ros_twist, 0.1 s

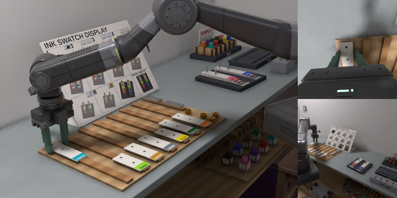R 408 675 27, 0 0 -100, 38 -93 0, 45. Base. Camera -626 911 566, 82 -43 -37, -48 -88 -4

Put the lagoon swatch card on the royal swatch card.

twist: {linear: {x: -0.005, y: 0.003, z: -0.001}, angular: {x: -0.03, y: 0.02, z: 0.00}}
gripper: {position: 0.003}
cmd_vel: {linear: {x: 0.000, y: 0.000}, angular: {z: 0.00}}
